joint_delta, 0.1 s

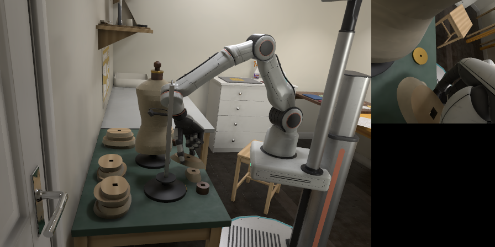R joints -29 26 99 -36 98 99, 465 217 87, -24 32 -92, -28 -93 -25, 50, tips 21 17 176, 21 114 178, 9 64 89, -15 61 80, -31 59 72. Torso joints 445. Base. Camera 289 1287 608, 17 -93 -32, -98 -21 8

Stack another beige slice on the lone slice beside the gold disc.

R503499535516495576484t502526496i502475496m500500500r500500500l501500500 B500500500
